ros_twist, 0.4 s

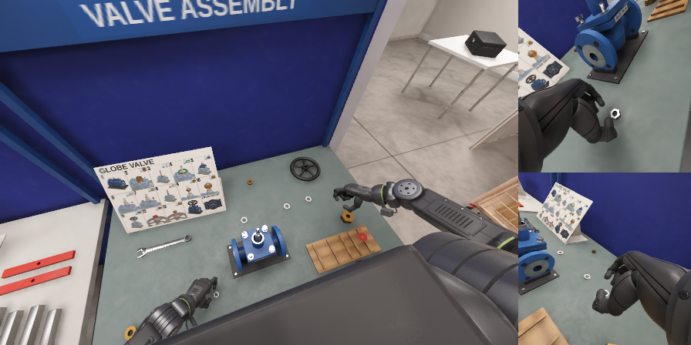R 332 -390 202, -1 40 -92, 93 33 14, 12, tips 14 22 90, 14 57 92, 5 37 62, -8 34 56, -18 33 50. L 231 109 26, -12 -17 -98, -82 58 0, 14, tips 14 -21 91, 14 -58 92, 5 -37 62, -8 -34 56, -18 -33 50. Base. Head -18 53. Camera 121 -25 803, 57 -19 -80, -31 -95 0

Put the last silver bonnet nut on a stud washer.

right_twist: {linear: {x: 0.000, y: 0.000, z: 0.000}, angular: {x: 0.00, y: 0.00, z: 0.00}}
right_gripper: {position: 0.012}
right_thumb: {thumb_x: 0.000, thumb_y: 0.000, thumb_z: 0.000}
right_index: {index_x: 0.000, index_y: 0.000, index_z: 0.000}
right_middle: {middle_x: 0.000, middle_y: 0.000, middle_z: 0.000}
right_ring: {ring_x: 0.000, ring_y: 0.000, ring_z: 0.000}
right_little: {little_x: 0.000, little_y: 0.000, little_z: 0.000}
left_twist: {linear: {x: -0.001, y: -0.004, z: -0.005}, angular: {x: 0.00, y: 0.00, z: 0.07}}
left_gripper: {position: 0.013}
left_thumb: {thumb_x: 0.000, thumb_y: 0.000, thumb_z: 0.000}
left_index: {index_x: 0.000, index_y: 0.000, index_z: 0.000}
left_middle: {middle_x: 0.000, middle_y: 0.000, middle_z: 0.000}
left_ring: {ring_x: 0.000, ring_y: 0.000, ring_z: 0.000}
left_little: {little_x: 0.000, little_y: 0.000, little_z: 0.000}
cmd_vel: {linear: {x: 0.000, y: 0.000}, angular: {z: 0.000}}
head: {pan: 0.00, tilt: 0.00}
